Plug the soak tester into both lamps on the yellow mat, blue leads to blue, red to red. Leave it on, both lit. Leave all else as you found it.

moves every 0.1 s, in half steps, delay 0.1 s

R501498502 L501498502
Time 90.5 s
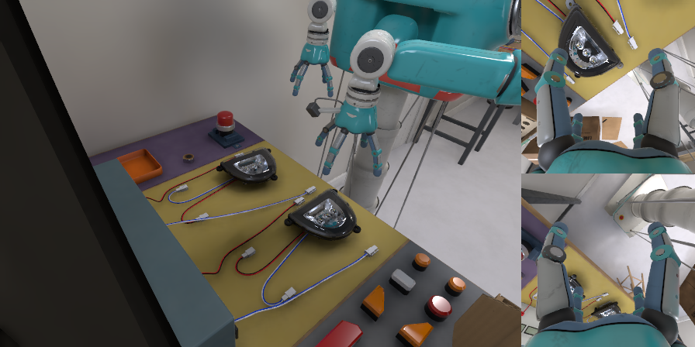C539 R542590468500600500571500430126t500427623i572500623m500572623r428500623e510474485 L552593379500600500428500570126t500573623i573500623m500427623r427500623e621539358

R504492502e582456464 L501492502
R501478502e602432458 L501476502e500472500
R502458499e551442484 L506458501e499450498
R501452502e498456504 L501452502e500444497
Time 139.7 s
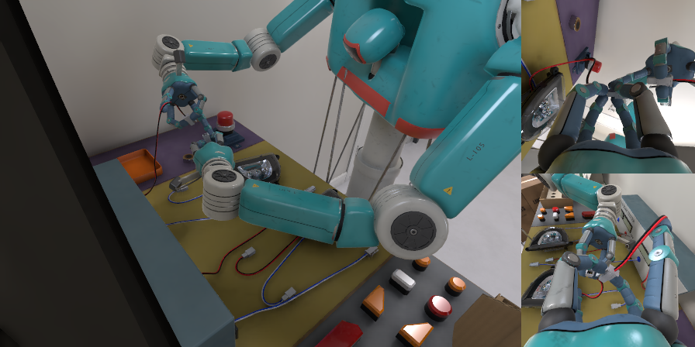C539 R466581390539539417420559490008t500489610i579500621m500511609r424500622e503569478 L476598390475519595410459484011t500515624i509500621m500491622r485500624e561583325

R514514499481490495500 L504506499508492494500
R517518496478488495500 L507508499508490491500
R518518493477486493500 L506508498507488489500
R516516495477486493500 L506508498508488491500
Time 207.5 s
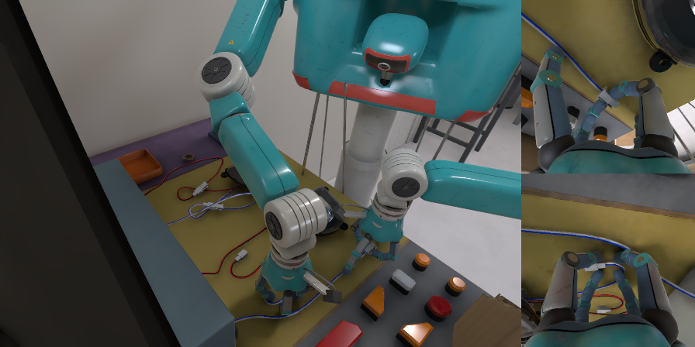C539 R518630319500600500400500495033t500476623i522500623m500522623r477500623e488557382 L566632346500600500435500576009t500512611i577500621m500489611r424500622e637575335

R508498506r497500500
R508498509
hold
hold
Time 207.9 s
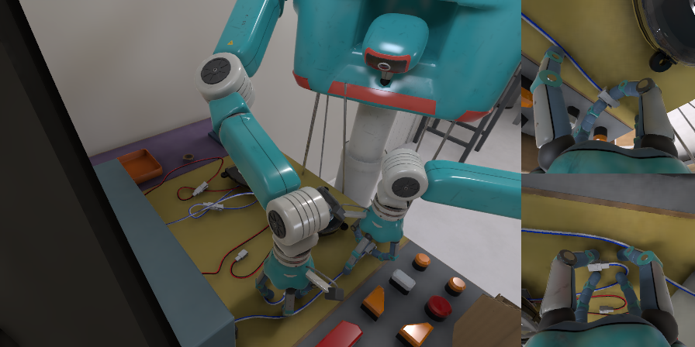C539 R519630320500600500400500495038t500474623i526500623m500526623r475500623e487558383 L566632346500600500435500576009t500512611i577500621m500489611r424500622e637575335

hold
R503498500500490500500
R504498502500482500500t500504500i495500500m500496500r505500500
R503498503500486500500t500511500i488500500m500488500r512500500
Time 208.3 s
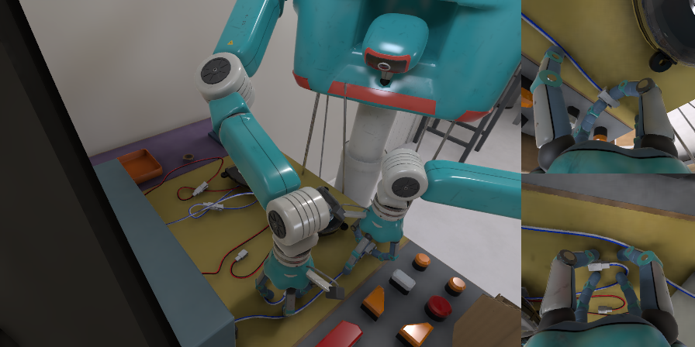C539 R519631320500600500401500488037t500475623i525500623m500525623r475500623e487557382 L566632346500600500435500576009t500512611i577500621m500489611r424500622e637575335

Rt500511500i488500500m500488500r512500500
Rt500511500i488500500m500488500r511500500
Rt500503498i494500497m500495497r506500497
Rt500505497i492500495m500492495r510500494
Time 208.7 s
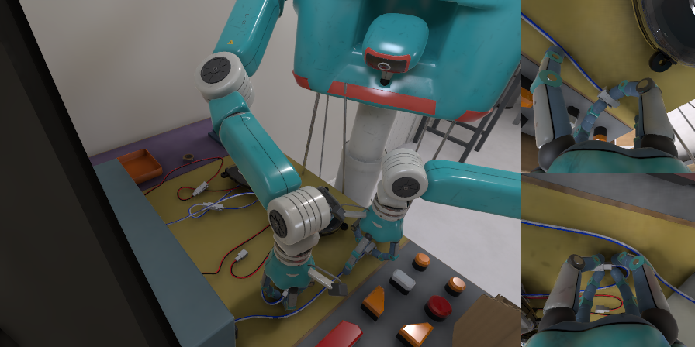C539 R519630320500600500401500486016t500484624i513500623m500513623r484500624e487557382 L566632346500600500435500576009t500512611i577500621m500489611r424500622e637575335

Rt500509494i489500492m500489492r515500490
Ri491500495m500491495r514500492
Rt500508496r513500494
Rt500506498i494500498m500495498r511500496
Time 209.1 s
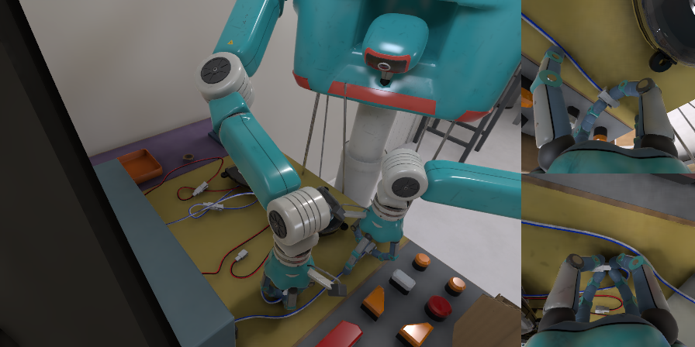C539 R519631320500600500401500486013t500485622i511500621m500510620r485500622e487557382 L566632346500600500435500576009t500512611i576500621m500489611r424500622e637575335

hold
Rt500507497
hold
R501496502 L500492500
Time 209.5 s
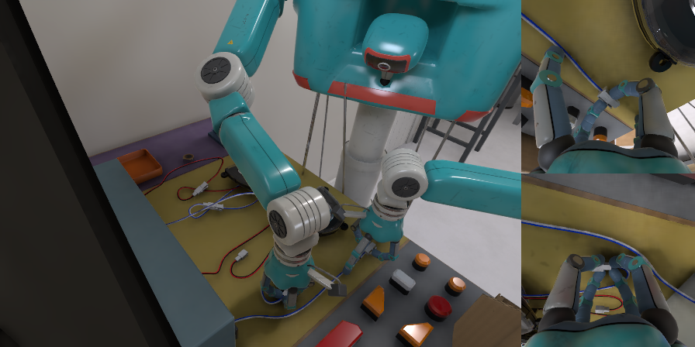C539 R519631320500600500401500486013t500484623i511500622m500511621r485500623e487557382 L566632346500600500435500576009t500512611i576500621m500489611r424500622e637575335

R499482506 L497472500
R494464512502504496500 L493448501
R488448523509518482500 L483426501501502507500
R485442533514530470500 L470414498501506514500
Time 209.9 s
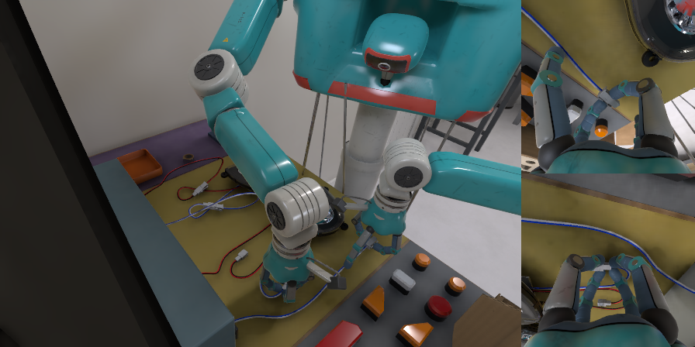C539 R518624323506600503401506491013t500484623i511500621m500511621r485500623e481556384 L564623346498600500436498577009t500512611i576500621m500489611r424500622e636572332

R482448538518536465500t500508497i493500496m500493497r512500494 L465418498503508523500e499484486
R482458538518536465500t500509496i491500495m500492496r514500493 L462428497504510530500e508492491
R482464538517536463500t500508496i493500496m500493497r512500494 L460440499505512535500e513496494
R483468539517538463500i493500496r513500494 L458446498505514535500
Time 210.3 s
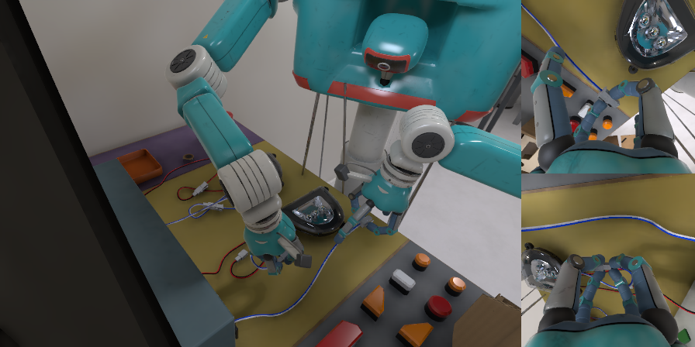C539 R515615331534594510407531520013t500485623i511500621m500510621r485500623e470558393 L555607345477597504444483581009t500512611i576500621m500489611r424500622e637569330

R483472539517538463500i493500497m500494497r512500494 L453452499505514535500
R486476540517536463500m500493497r513500494 L453456499505516535500
R486478540517538463500 L452460501507516533500
R486478540515538465500 L452462501508518532500
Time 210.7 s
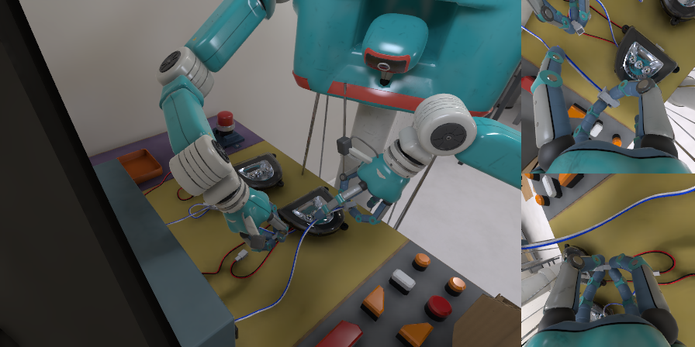C539 R512609339560579507428550549013t500484623i511500622m500510621r485500623e462563406 L544598345454588512460467586009t500512611i576500621m500489611r424500622e637569329

R487480539515538465500 L448464503510518531500
R490482539517538463500e490534573 L448466503510518531500
R492482538515536462500e497536575 L447468502511518530500
R490482539514536463500 L446470503511518530500
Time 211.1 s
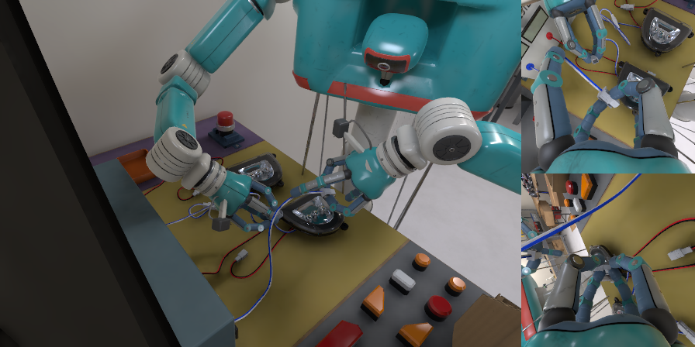C539 R510605347580559496461558571013t500484623i511500622m500510621r485500623e459570422 L532590345438574526481454587009t500512611i576500621m500489611r424500622e635569330

R493482536515536465500 L445472506511518530500
R496484537517536463500 L445474506511518530500
R499484537517536463500 L444474504511516530500e464512519
R499484534517536463500 L445476506510516528500e459512523
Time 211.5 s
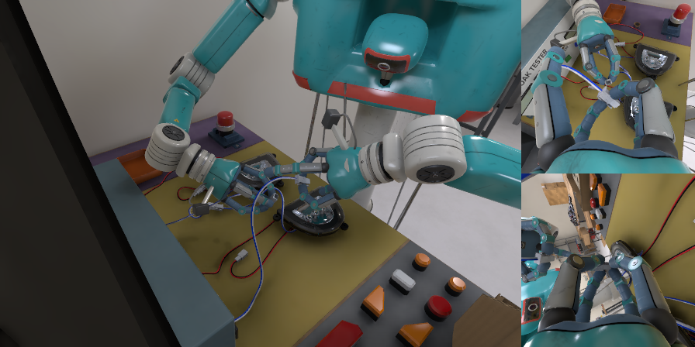C539 R509601354590537478497555584013t500484623i511500621m500510621r485500623e460576439 L519585346428557540503445583009t500512611i576500621m500490611r424500622e628570332

R503486529515532467500 L451480509510514525500
R505488522513526471500 L461484509508510522500
R506490513509518480500 L471488506505506516500
R506492508506512488500 L481490505503504510500
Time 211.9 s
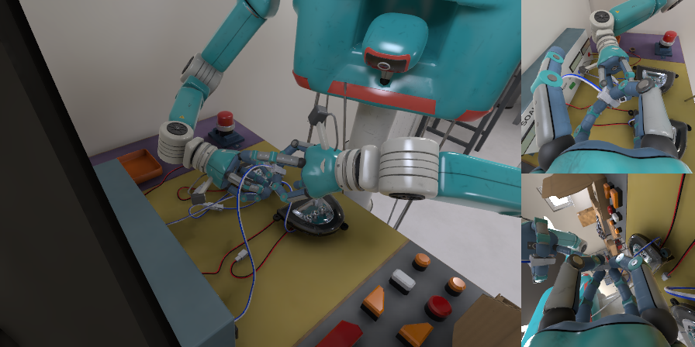C539 R509598358591521463525544586013t500484623i511500621m500510621r485500623e464579451 L510581348424542550519441579009t500512611i576500621m500490611r424500622e620572336

R504496505502506493500 L490492503
hold
R501498502500500500500
hold
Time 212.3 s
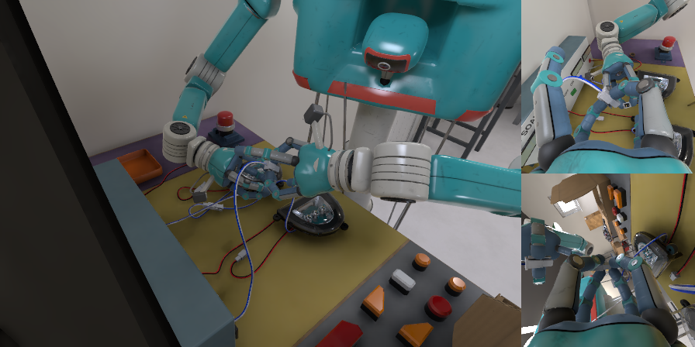C539 R510598359590519461529542586013t500484623i511500621m500510621r485500623e465580452 L509580348423540550521441578009t500512611i576500621m500490611r424500622e619572337

R501496502500500500500 L501500502
R500494500501504494500 L501504504501502507500
R500494500504510489500 L501510504504502517500
R500492500505514483500 L501514507506502526500
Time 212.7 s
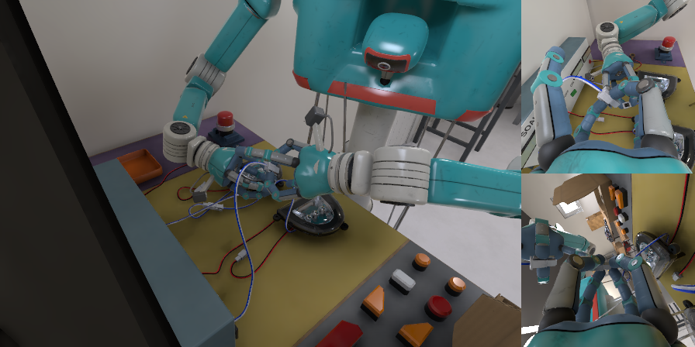C539 R510597358589516458533539586013t500484623i511500621m500510621r485500623e466581454 L509582349422535552525442577009t500512611i576500621m500490611r424500622e620574339

R500488500505516478500 L499518511507502531500
R498488501507518477500 L497520513508502532500
R498488501508518478500 L498518510508502532500
R500490500505516481500 L496512508506502529500
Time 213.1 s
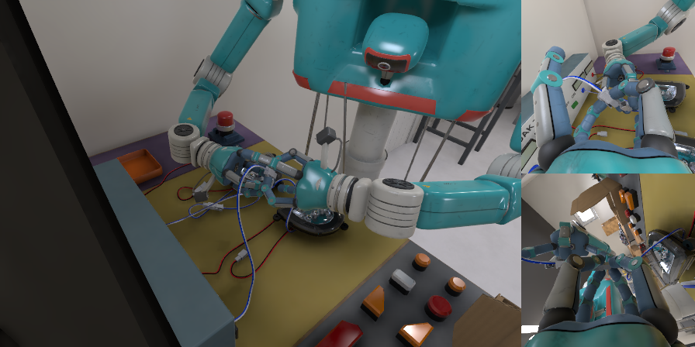C539 R509595358585504448549528582013t500484623i511500621m500510621r485500623e470583459 L508586351417513554540445573009t500512611i576500621m500490611r424500622e619581349

R503496500505514483500 L495506509503500523500
R504498502503510487500 L494502508504500517500
R504496502502506493500 L495498507503502513500
R501496502502504496500
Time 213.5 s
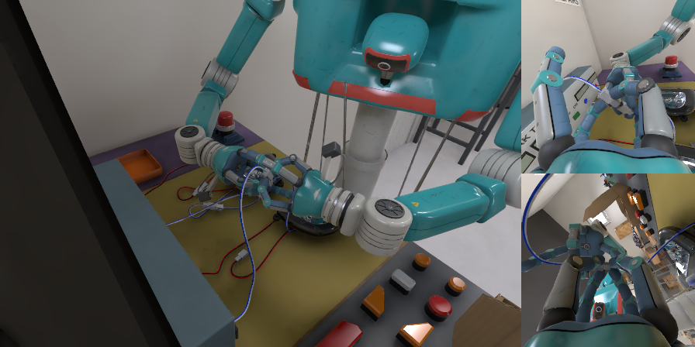C539 R509594358581498441558521579013t500484623i511500621m500510621r485500623e474585462 L507586352417499555548449572009t500512611i576500621m500490611r423500622e616584354

hold
hold
hold
L501500502508496504500
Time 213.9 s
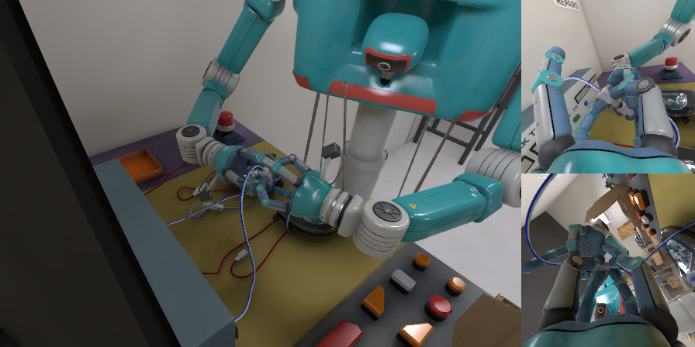C539 R509594358580497441559520578013t500484623i511500621m500510621r485500623e474585462 L507586352417499555548449571009t500512611i576500621m500490611r423500622e616583355

L503504500515492506500
L500506503514494504500
L495506507
L494506508
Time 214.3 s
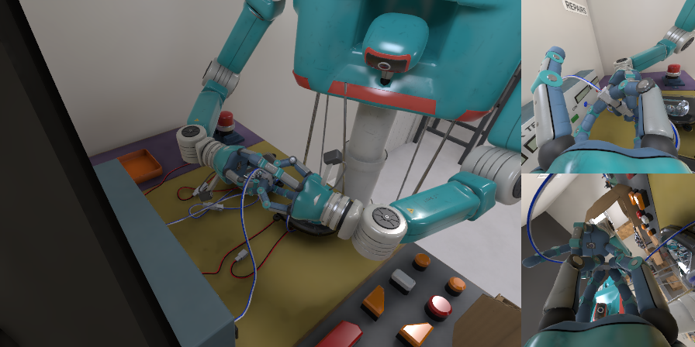C539 R509594358580497441559520578013t500484623i511500621m500510621r485500623e474585462 L507588352415492552547445569009t500512611i576500621m500490611r424500622e616585358

L497506505
L501506504501498502500
L504506505504496505500
R501498502
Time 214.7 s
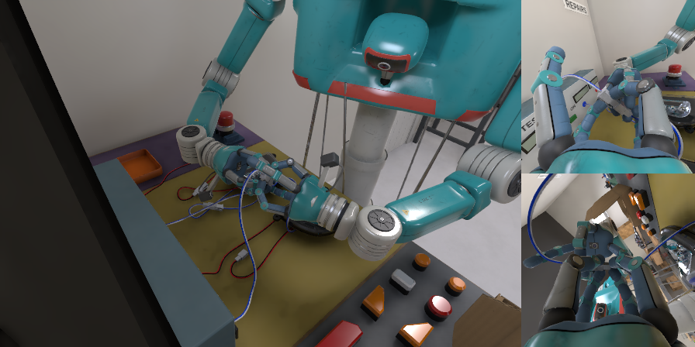C539 R509594358580497441559520578013t500484623i511500621m500510621r485500623e474585462 L506589353414490550547445569009t500512611i576500621m500490610r424500622e615586360

L501498502500498503500
hold
hold
L501500504
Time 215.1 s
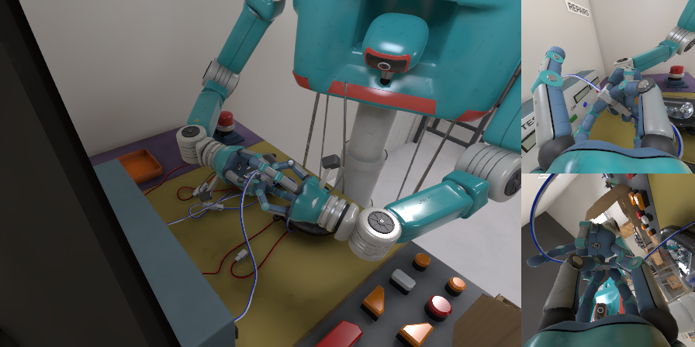C539 R509594358580497441559520578013t500484623i511500621m500510621r485500623e474585462 L506590353414489550547445569009t500512611i576500621m500490610r424500622e616586361

L502504506t500488491m500518486r501500500
L503508507
L503508507
L503508507
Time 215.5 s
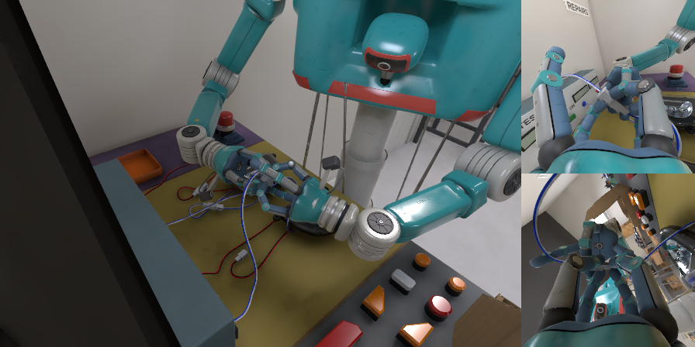C539 R509594358580497441559520578012t500485623i511500622m500510621r485500623e474585462 L507591354414489550547445569009t500512611i576500621m500490610r425500622e616587362

Ri492500496m500492496 L503508507
Rt500509496i490500495m500491495r515500493
Rt500510496i489500494m500489494r516500492
hold
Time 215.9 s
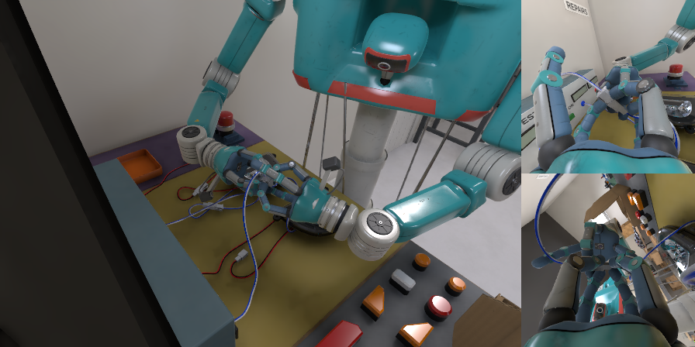C539 R509595358580498441559520579012t500485623i511500622m500510621r485500623e474585462 L507592355414488550547445569009t500512611i576500621m500490610r425500622e616587363

Rt500510495r516500491
Ri488500494r517500491
L500500500
L499494498
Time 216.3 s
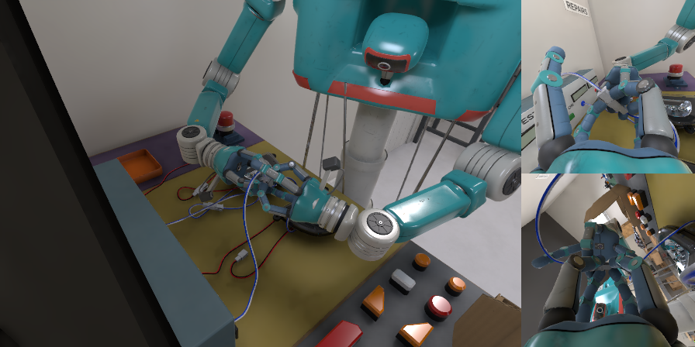C539 R509595358580498441559520579012t500485623i511500622m500510621r485500623e474585462 L507592355414489550547445569009t500512611i576500621m500490610r425500622e616587362

L499490496
L498490494
Rt500509496i491500495m500491495r514500493 L499492496
Rt500508497i494500497m500494497r512500495
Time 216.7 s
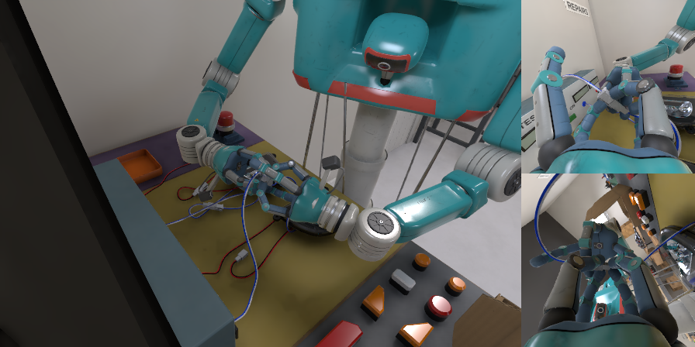C539 R509594358580497440559520578012t500485623i510500621m500509621r485500623e474585462 L507590354414489550547445569009t500512611i576500621m500490610r425500622e616586361

Rr512500494 L500494500
hold
Rt500510495i492500496m500492496r514500493
Rt500511495i490500495m500491495r516500492
Rt500512494i489500494m500489494r517500491 L500500503
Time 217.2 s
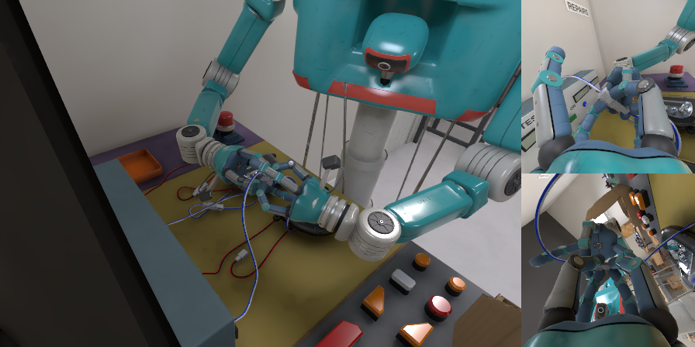C539 R509594358580497440559520578012t500485623i509500621m500509621r485500624e474585462 L507590354414489550547445569008t500512611i576500621m500490610r425500622e616586361

L501504504t500490493m500514490
Lt500496498m500506497
Rt500508496i494500497m500494497r513500494 L501500504t500501500m500499500
Lt500502500m500498500
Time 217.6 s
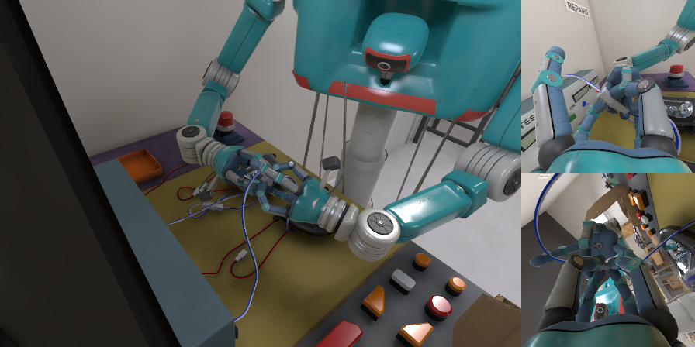C539 R509594358580497440559520578011t500485623i509500621m500509621r485500624e474585462 L507591354414489550547445569011t500513611i576500621m500489611r425500622e616587362

Rt500509496i493500496m500493496r514500493 Lt500503499m500498499
Rt500508496m500493497r513500494 Lt500504499m500497499
Lt500511500i509500496m500489500r490500495
Ri494500497 Li512500494r486500492
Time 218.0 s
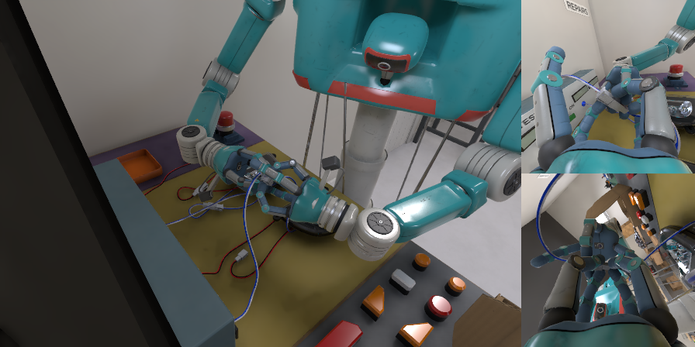C539 R509594358580497441559520578012t500485623i509500621m500509621r485500624e474585462 L507591354414489550547445569020t500518611i577500621m500485610r423500621e616587362

Lt500505501i514500492r486500492
Li511500493r488500491
L503498497t500499500i508500494r491500494
L519496485i505500495r494500495
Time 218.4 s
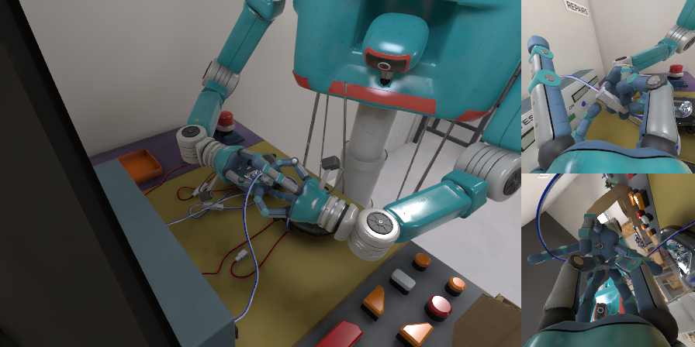C539 R509594358580497441559520578012t500485623i509500621m500509621r485500624e474585462 L507591354414489550547445569033t500523612i592500612m500477611r408500611e616587362

L539494468
R502498499499498506500 L555500447i503500497
R503500495499496511500 L564506430499500498500i502500498r499500499
R506504488499492527500 L553506439495492491500i504500496
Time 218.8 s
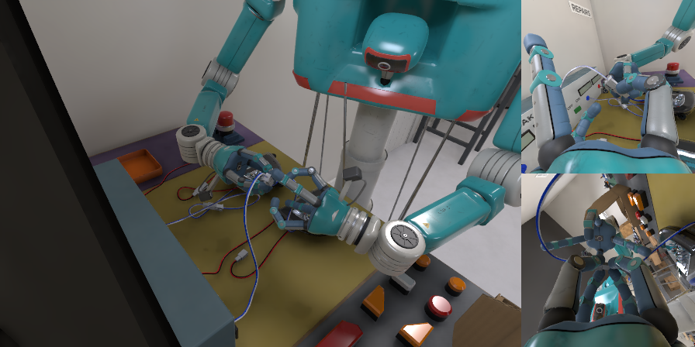C539 R510594357581500442557523579012t500485623i509500621m500509621r485500624e473584461 L518591343414489550547445569033t500523611i592500612m500477611r404500609e623587357

R509510480498486542500 L536506458492484481500
R514512476496484549500 L527504473487474472500
R516512472496484549500 L527502476484468464500e572502488
R517512471498484551500 L529498476486466460500e571492476
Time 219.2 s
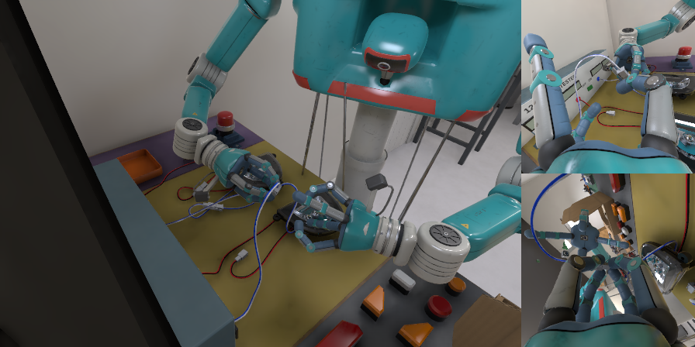C539 R512598352582527450537541584012t500485623i509500621m500509621r485500624e463579452 L524593335407512534522445581033t500523611i592500612m500476611r404500608e637587354

R518514468498484551500 L532496476487468459500e562482465
R518518465496486552500e477478436 L532494476490472456500e544476462
R519518464496486552500 L534496475493476457500
R521520462496486552500 L537496473496480454500
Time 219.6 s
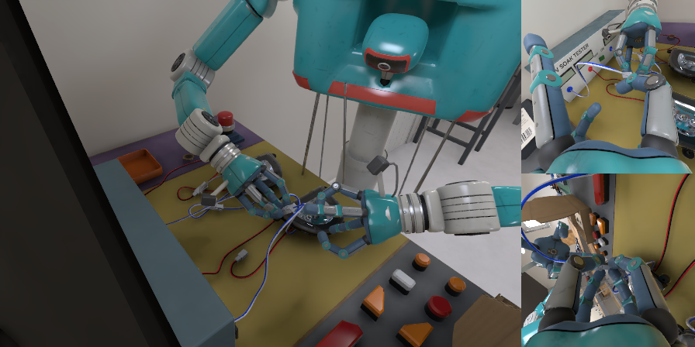C539 R516603345571556458509552585012t500485623i509500621m500509621r485500624e458573438 L531594330411543512488451586033t500523611i592500612m500476611r404500608e646583346

R520524458497488554500 L539496471499486452500
R520528455499488552500 L537494470501494450500
R522530454499486552500 L537494473502498449500
R520532455500484554500 L535496474505500449500
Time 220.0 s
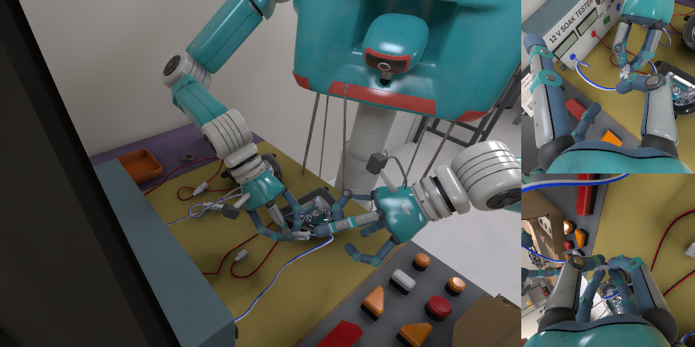C539 R520610336548579463480551583012t500485623i509500621m500509621r485500624e460570420 L540594323432573507465459585033t500523611i592500612m500476611r404500608e644575335

R520532455503484554500 L534494478507500448500
R520536455504484553500 L532494479507496448500
R522540457505484550500t500510496i492500496m500492496r515500493 L529494479507494448500e454456465
R519540464504484543500t500509496i493500496m500493496r514500493 L525496483506490454500
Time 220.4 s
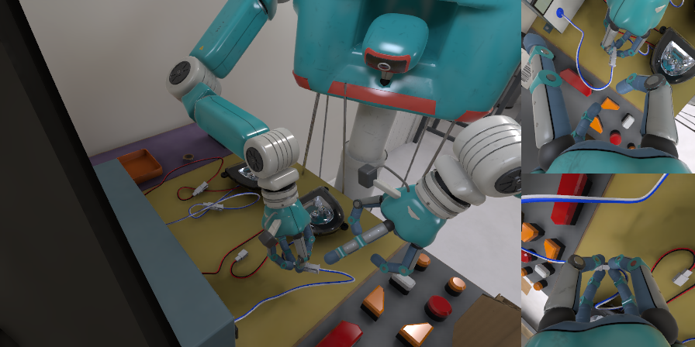C539 R524619326517593469452536580011t500485623i509500621m500509621r485500624e471566400 L548594318464593510450472582033t500523611i592500612m500476611r404500608e636563325

R514538473504486533500t500510495i491500495m500491495r516500492 L520496486505488462500
R509532485502492519500t500509495i492500496m500492496r514500493 L515496490504490471500
R506526492t500509496i493500497m500493497 L512496493504492476500
R503520495 L507498497502494483500
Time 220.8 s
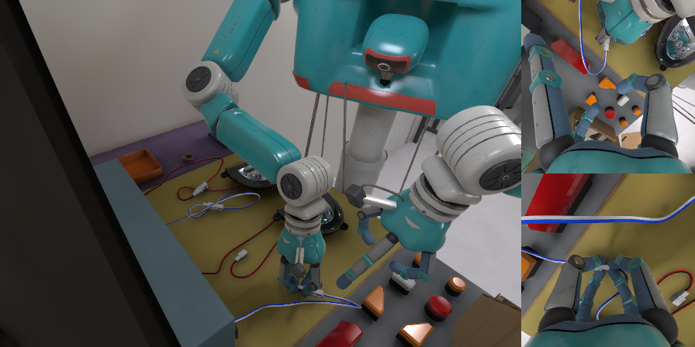C539 R526627321504596471442526578011t500485623i509500621m500509621r485500624e479566393 L552594315486598512438482576033t500523611i592500612m500476611r404500608e629558322

R502514499 L504498499500496490500e492484494
R501506502
hold
hold
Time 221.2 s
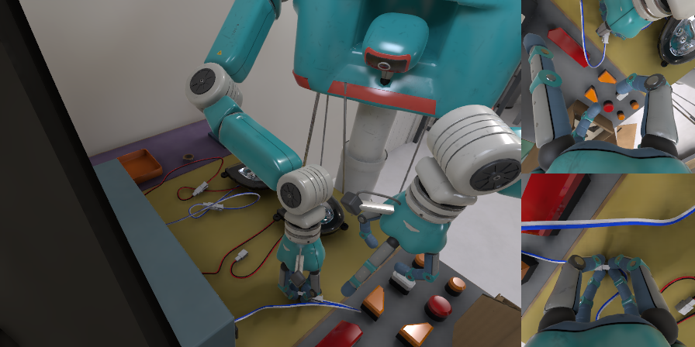C539 R526630320504596471442526578012t500485624i509500622m500509622r485500624e480566393 L553594314490599511436485575033t500523611i592500612m500476611r404500608e627556321

R501496502
Ri493500496m500493496r514500494
Rt500505497i498500498m500498498r509500496 L498498501503498500500
Rt500497498i508500500m500508500r498500498 L493502501505496503500
Rt500491499i515500501m500515501r491500499 L479506496511492507500
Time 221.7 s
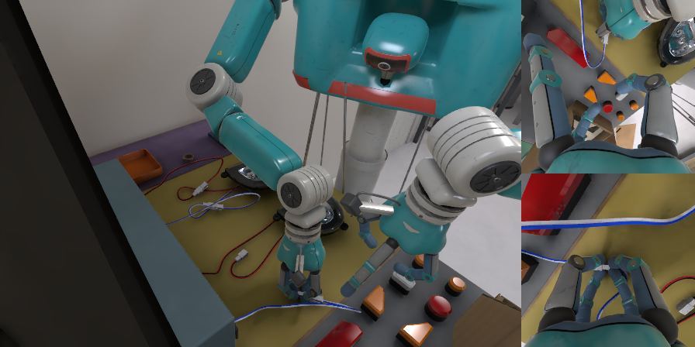C539 R526629320505596471443526578014t500484623i511500621m500511621r484500624e480566393 L552594314489599513435483574033t500523611i592500612m500476611r404500608e627556321

Rt500490500i516500502m500516502r489500499 L469512494515492509500
Rt500491501i511500502m500516502r489500500 L462514495509498505500
R500494503t500496500m500511501r495500500 L460516499503506500500
R499476506t500499500m500509501 L461518503497514497500
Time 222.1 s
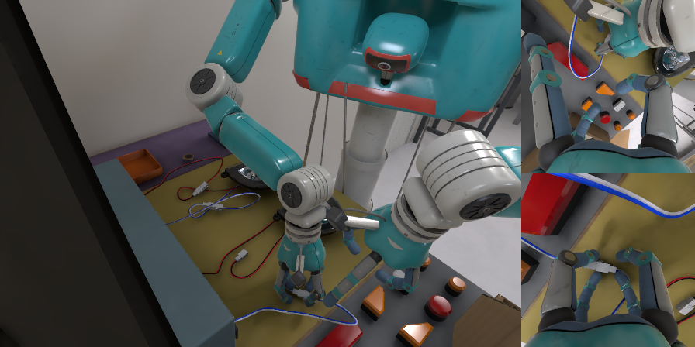C539 R526629320505596471442526578040t500473623i525500623m500526623r474500623e480566393 L544598313486597520434475571033t500523611i592500612m500476611r404500608e620556323

R499452511t500501500 L464518509493518495500
R498430533499494498500m500502501r501500500 L463516512489520493500
R498420558499486496500m500498500 L463516515488522492500
R499432578501472494500m500495500 L460516517487522493500
